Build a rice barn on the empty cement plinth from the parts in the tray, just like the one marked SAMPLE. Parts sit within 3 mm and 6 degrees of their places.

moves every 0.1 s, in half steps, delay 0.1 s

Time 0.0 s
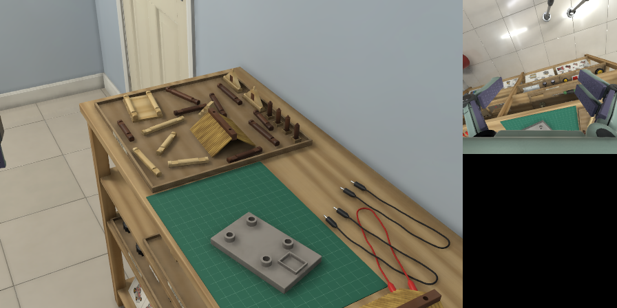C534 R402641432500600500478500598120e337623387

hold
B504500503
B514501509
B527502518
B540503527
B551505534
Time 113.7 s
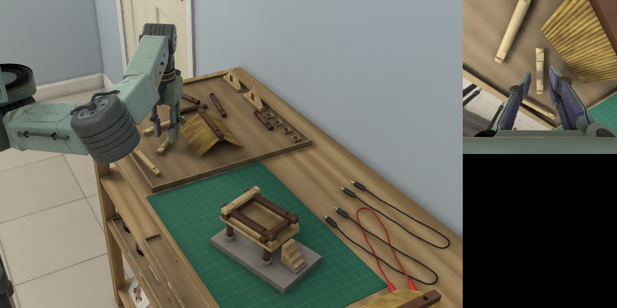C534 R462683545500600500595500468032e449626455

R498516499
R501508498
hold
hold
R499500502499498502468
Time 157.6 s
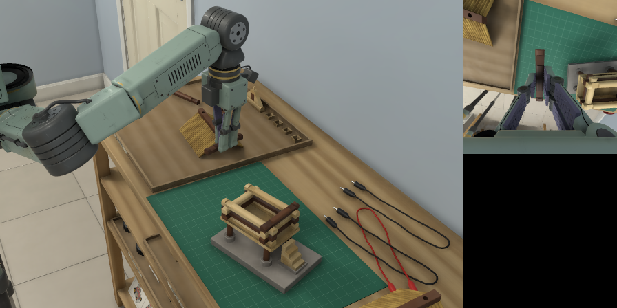C534 R500655494500600500567500426013e432622441

R529492396498492499500
R527496402498492499500
R523506415498494499500e483492493
R518516436498496499500e482484496
R511520466
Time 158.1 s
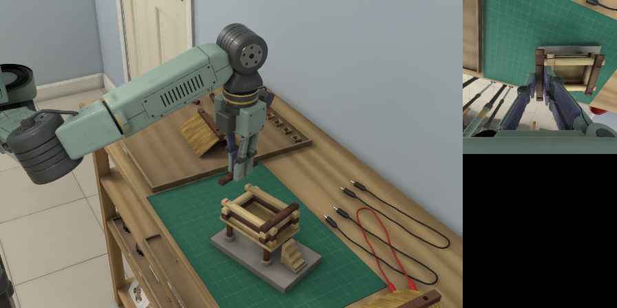C534 R507654467500600500572501431013e427623438

R504520487
R501512496
R500504500
hold
hold
R500508500503500499500
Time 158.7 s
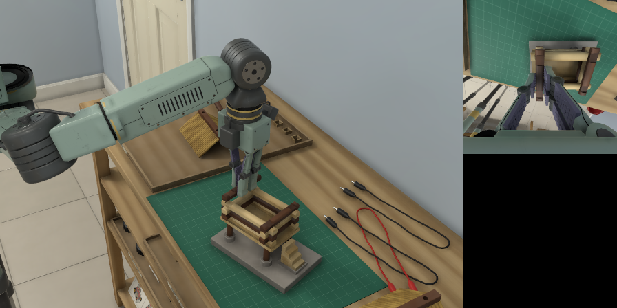C534 R509658462500600499573500432013e426623437

R500518500
R500520500
R500516500
R500512500
R500510500
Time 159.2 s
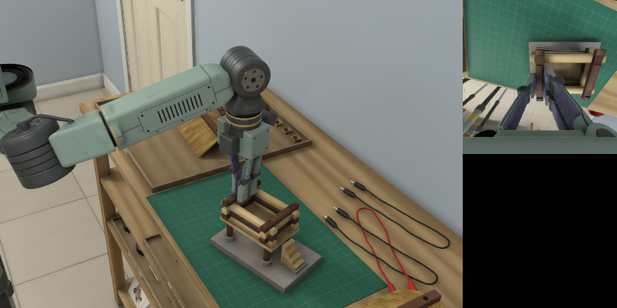C534 R509661462501600500573500432013e425625436

hold
hold
R500502500500500500519
hold
R500502500
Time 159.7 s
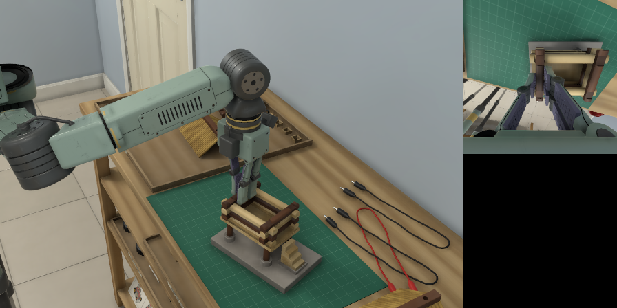C534 R509662462500600500573500432015e425625436

hold
hold
hold
hold
R500490500
R500478500
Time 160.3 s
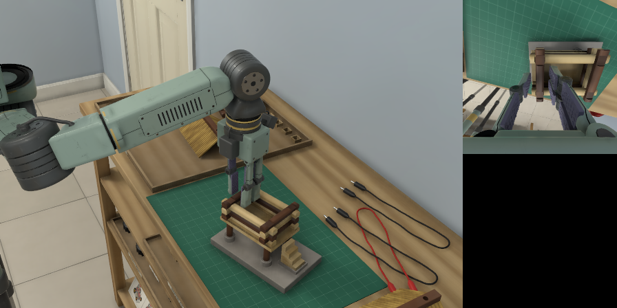C534 R509663462500600500573500432032e425625436

R498468512500498500500
R497468530500494500500
R494474557500488500500
R493488582500482500500
R490500598500478500500
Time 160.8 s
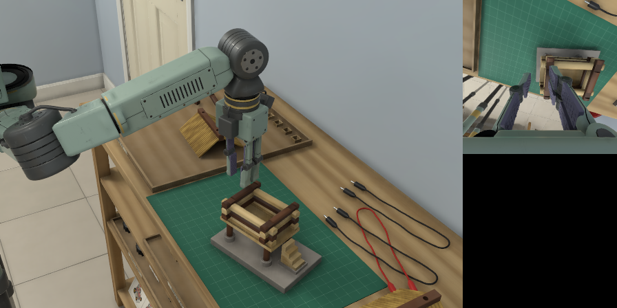C534 R508655471501600500577500436032e427622438

R487508607500476500500
R487512607500476500500
R489514608500476500500
R489514608502476501500
R488514605502476501500
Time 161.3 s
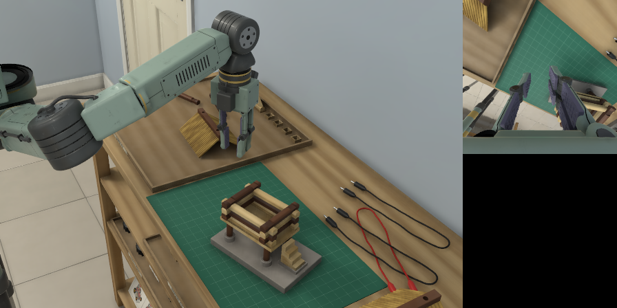C534 R505658499501600500589499455032e435621444

R488516605500474500500
R487516607500474500500
R489516606502476501500
R488514610502476501500
R489514606500476500500
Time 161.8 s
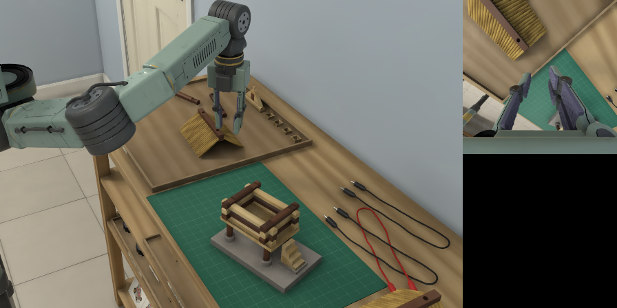C534 R501662528500600500597500477032e447621456

R488514605500476500500
R487516607502476501500
R489516608502476501500
R488516610500474500500
R488514605500474500500
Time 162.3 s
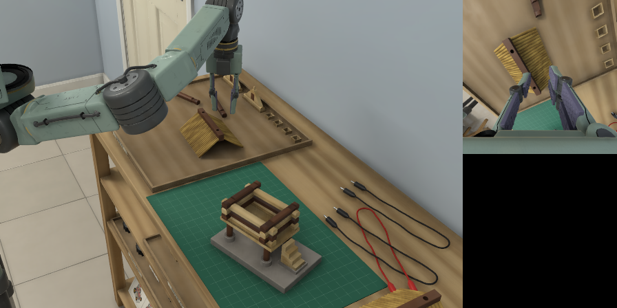C534 R498666556500600500600500499032e459622474

R486516609503474499500
R488518610503476499500
R490520604501476498500
R490524598500478500500
R491528581500480500500
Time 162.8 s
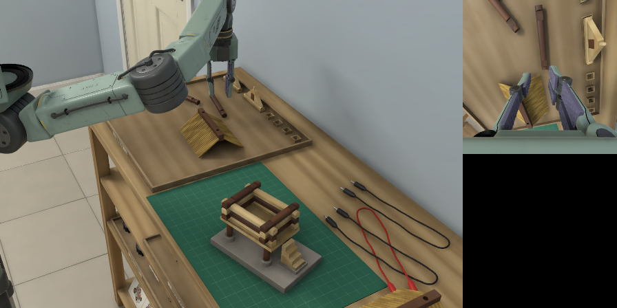C534 R495671585500600499598500522032e467624498

R494530559501484498500
R495528536503490499500
R499524516
R501514504
R500506500
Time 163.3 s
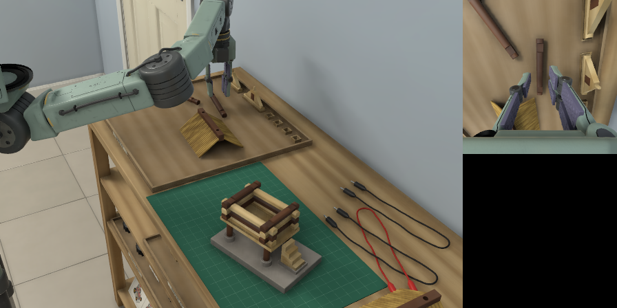C534 R494678596500600500595500531032e469628510

hold
hold
R500520500
R500540500
R500542500
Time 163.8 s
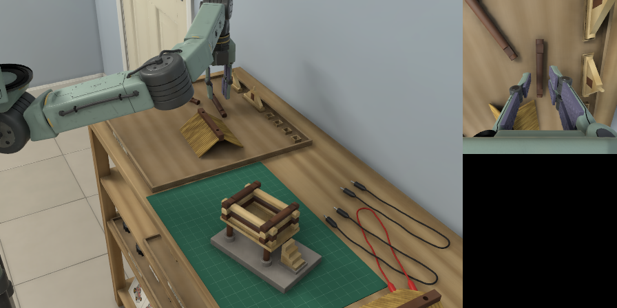C534 R493681596500600500595500531032e470629510

R500528500
R500516500
R501510498
hold
hold
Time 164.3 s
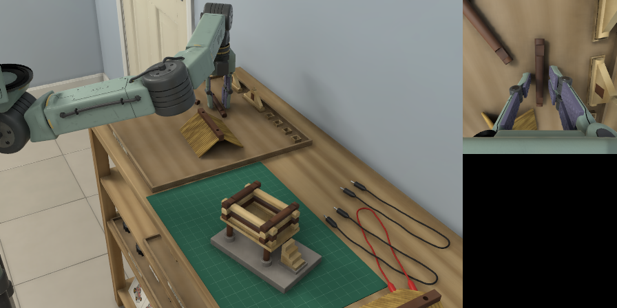C534 R494687596500600500595500531032e470633509

R500500500500500500468
hold
hold
hold
hold
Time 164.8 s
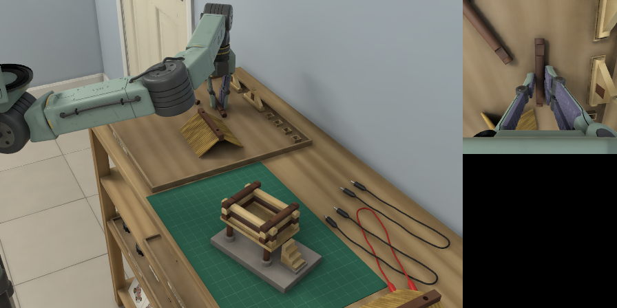C534 R494687596500600500595500531014e470633509

hold
hold
hold
hold
hold
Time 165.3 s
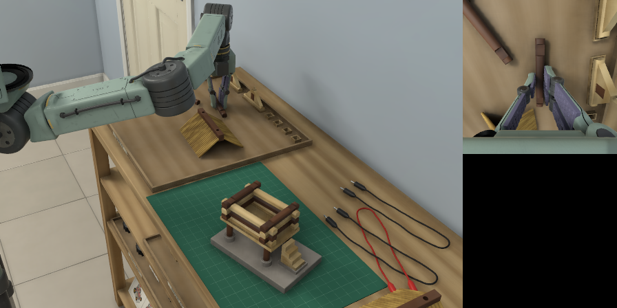C534 R494687596500600500595500531013e470633509

R501486498
R501474492500498500500
R503462470500496500500
R507458444500494500500
R511458420500492500500
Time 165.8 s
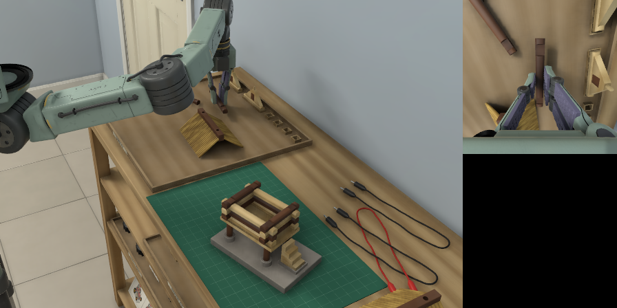C534 R494681592500600500594500533013e470630507

R512462403500490500500
R512468397499490502500
R513472393499490502500
R512474395497490501500
R512474395497490501500
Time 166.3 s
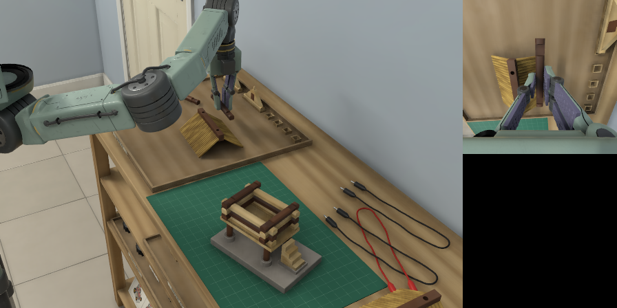C534 R497672565500600501591499541013e465627484

R514474395497490501500
R514476395500490500500
R512476395500490500500
R512476395497490501500
R515474394497490501500
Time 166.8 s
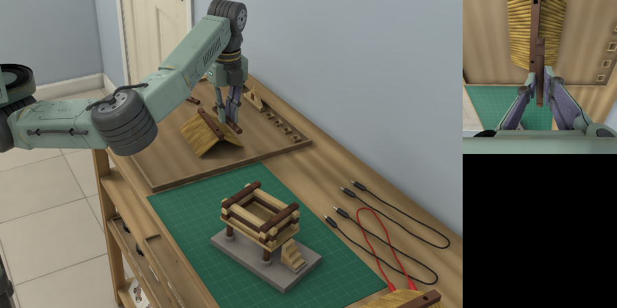C534 R501665537501600501587499550013e455627464

R515474394500490500500e448476446
R514474391500490500500e445472449
R511474392498490499500
R512476395498490499500
R514476395497490501500
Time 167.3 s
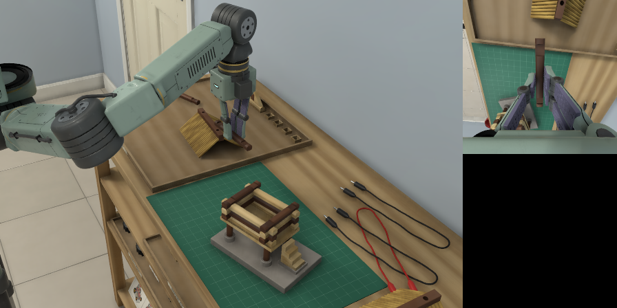C534 R504658508501600500582499558013e443624449

R515474394499490502500
R513474393500490500500e457476478
R512476395498490499500e457470482
R513476393498490499500
R514480391498490499500
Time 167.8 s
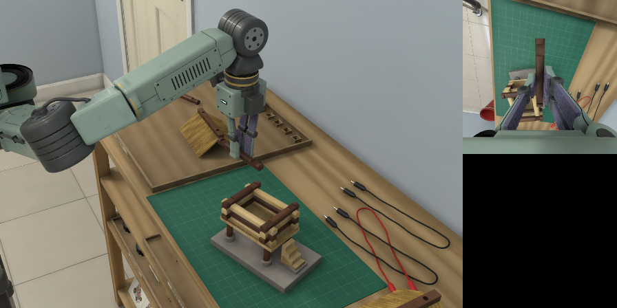C534 R508651480500600500576500565013e432621442

R514486391498490499500
R514494397498492499500
R511506405498492499500
R509522425498492499500
R508532450498494499500
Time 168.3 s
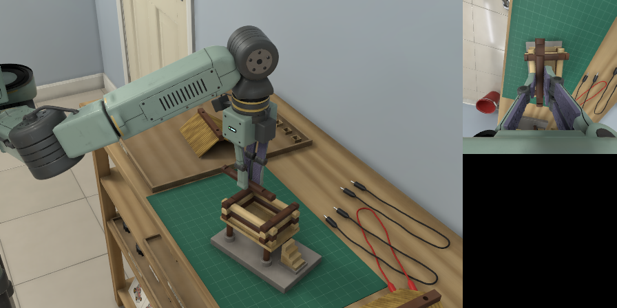C534 R511650453500600500570500572013e429622439

R505532477
R502524492500498500500
R500512500
hold
hold
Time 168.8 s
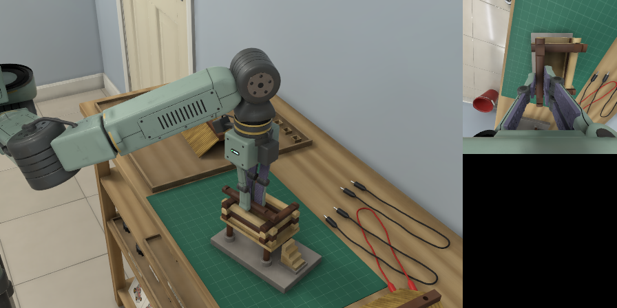C534 R512656448500600500568500573013e428626437

R499508502
R499516502
R500520500e491502495
R500518500e490494497
R498512499e490490499
R500508500e492490499
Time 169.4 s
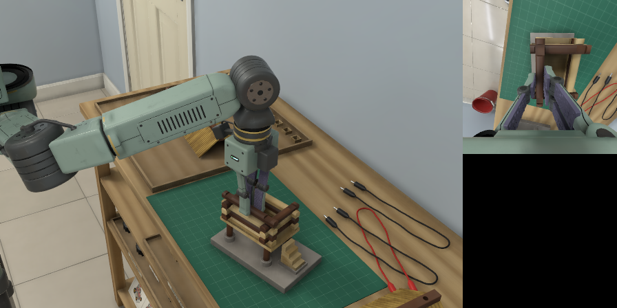C534 R512660448500600500568500573013e427626436

hold
hold
hold
R500502500500500500519
hold
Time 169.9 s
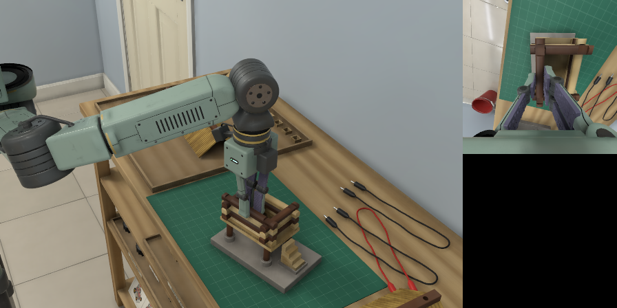C534 R512661448500600500568500573013e426625436

hold
hold
hold
hold
R500492500
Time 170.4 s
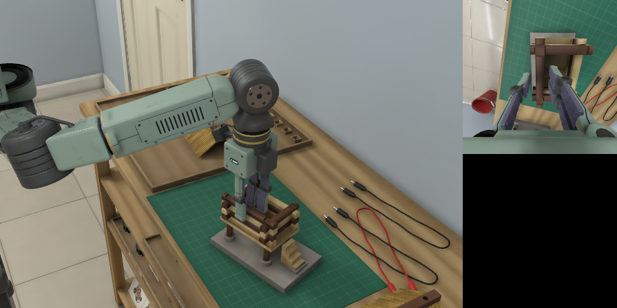C534 R512661448500600500568500573032e426625436

R500480500
R498470512
R493466529
R484472556
R476486583
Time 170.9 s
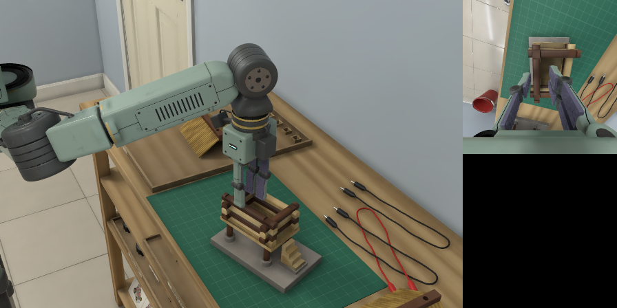C534 R511655452500600500568500573032e426622437

R472498602
R470506608
R469510610500498500500
R472512609
R472514609e515488517
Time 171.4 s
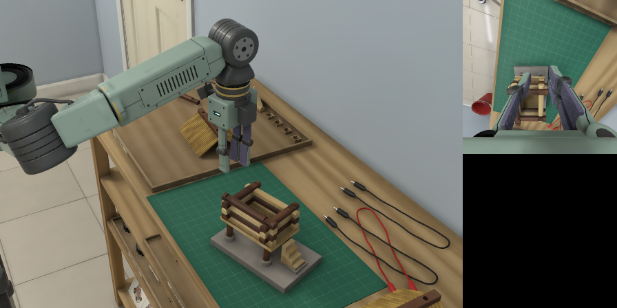C534 R503655479501600499567500574032e426619439

R469516610e526498519
R469516610e538510520
R471514610502498501500e547516525
R472514609
R469514610
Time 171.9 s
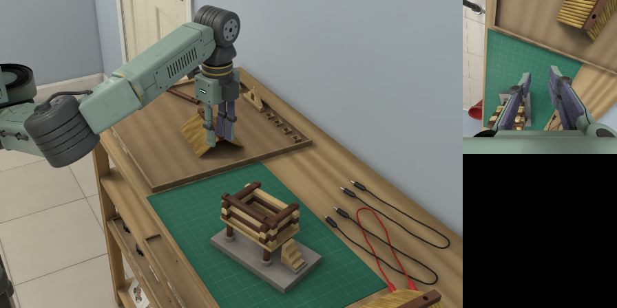C534 R495659509501600499567500574032e434619444

R470514608502498501500
R470514608
R472514609
R471514610
R469514610502498501500e557512566
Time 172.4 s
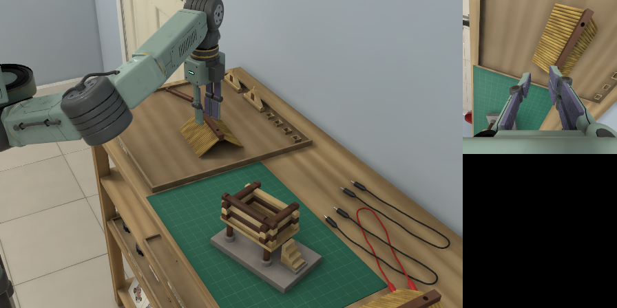C534 R487663538501600499566500575032e446617457

R469514610e557518573
R469516610
R472514609
R470512606
R470514608502498501500e538512592
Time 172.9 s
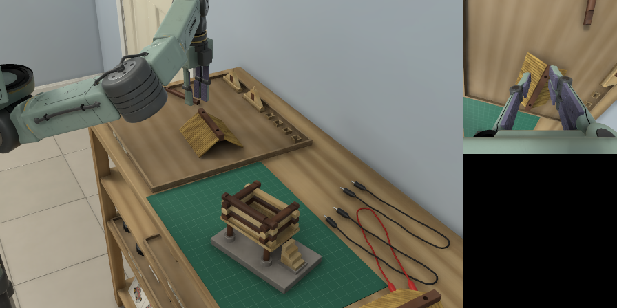C534 R479666567500600499566501576032e459618478

R472514609e540528599
R471516610e531522602
R471518604501498498500e516510595
R471520604
R475526591
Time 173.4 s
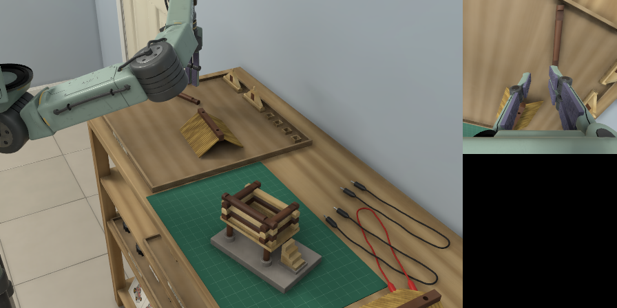C534 R471671596500600499564501577032e467621504

R482530570
R488530544
R496526520
R500518506
hold
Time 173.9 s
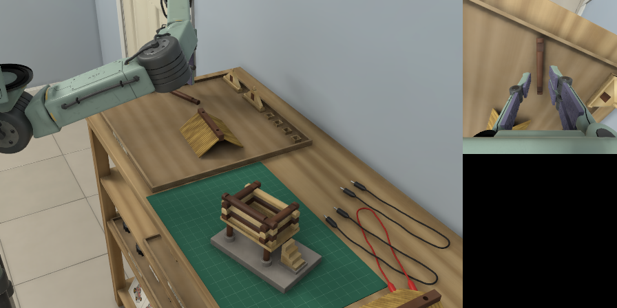C534 R467678609500600499564501577032e467624520

hold
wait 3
R501500498
hold
hold
hold
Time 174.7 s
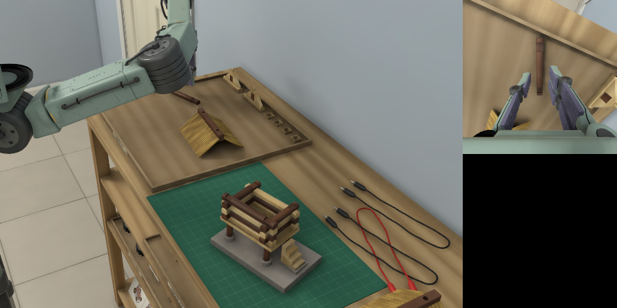C534 R468678609500600500564500577032e468625519

R498522499
R497542501
R499542502
R500528500
R500514500502500501500
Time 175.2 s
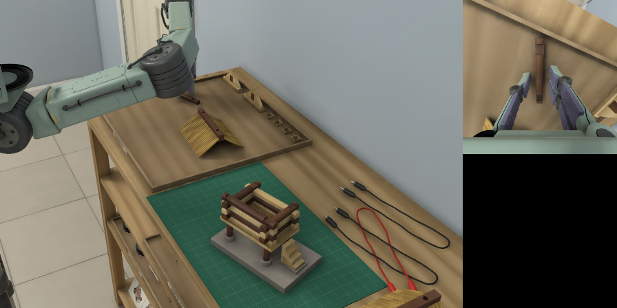C534 R467686609500600500564500577032e469627519

R500508500
R500504500
hold
hold
R500500500500500500468
hold
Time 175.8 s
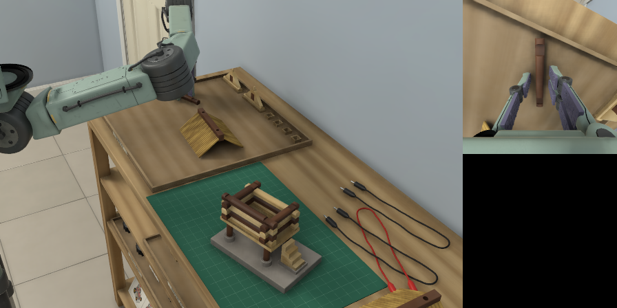C534 R467687609500600500564500577032e469629519

hold
hold
hold
hold
hold
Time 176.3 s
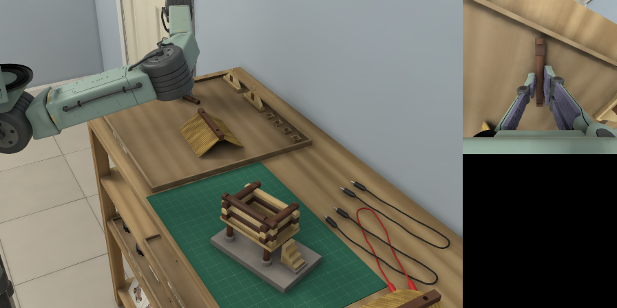C534 R467687609500600500564500577014e469629519

hold
hold
hold
R501486498
R502470492
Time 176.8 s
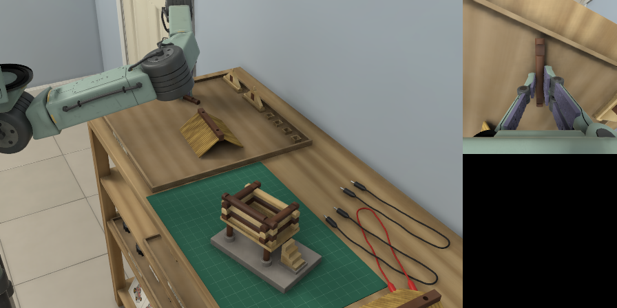C534 R467687609500600500564500577013e469629519

R511452472
R519444447
R529446423
R536454407497502501500
R539466397497502501500
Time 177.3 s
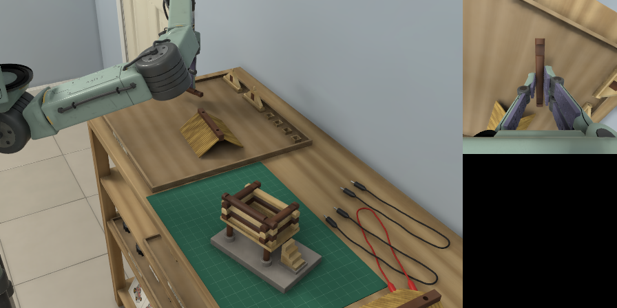C534 R471675599500600501564499577013e468623508

R540474395
R538478394
R538480393
R540482393498502499500
R541484391
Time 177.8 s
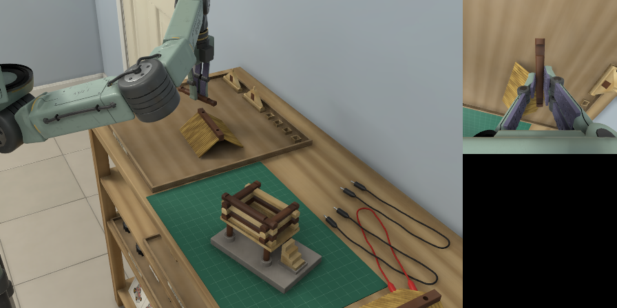C534 R481668571500600501565499576013e463622484

R541484391
R541482391499502502500
R540482393
R540482393
R540482393498502499500
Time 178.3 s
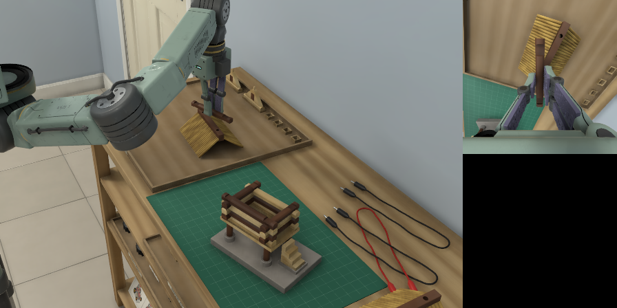C534 R492663542500600501566499575013e454625463

R540482393
R540482393e457486457
R540482393e453470464
R540482395e461478471
R540482393498502499500
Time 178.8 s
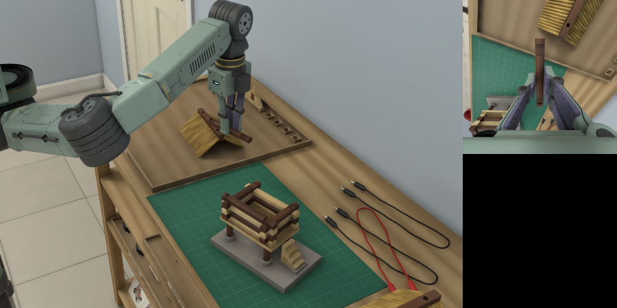C534 R503658514500600500567500575013e444623451

R540482393
R541482391
R540484395499502497500
R540484395
R538488399
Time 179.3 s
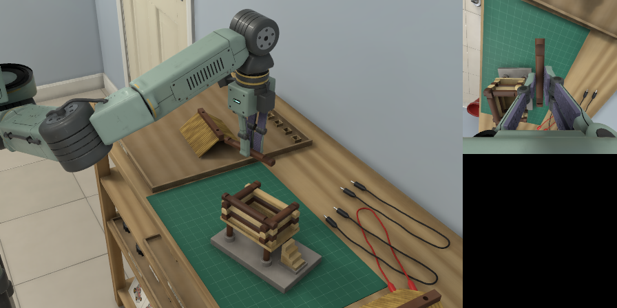C534 R514654485500600500568500574013e438623446

R537492403
R533504416
R523514440498502499500
R515520465
R506520487
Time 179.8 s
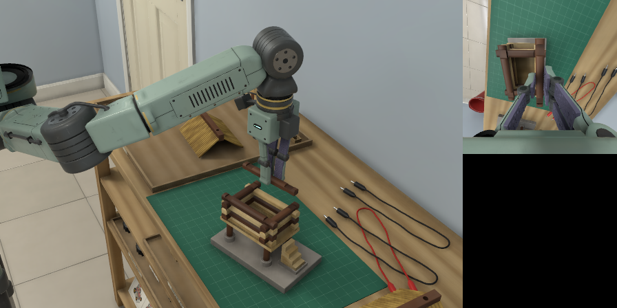C534 R522653461500600500568500573013e439624446

hold
R500504500
hold
hold
R501500503
hold
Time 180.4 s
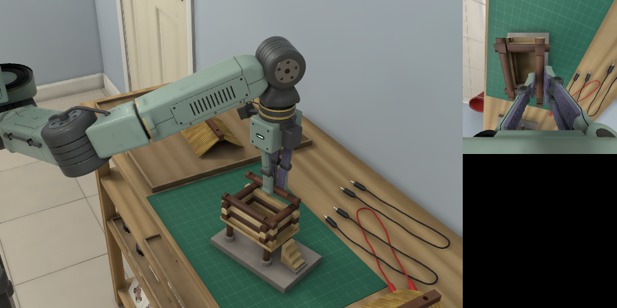C534 R523656460500600500569500573013e439625445

R501500503
hold
R499500502
hold
hold
R500510500
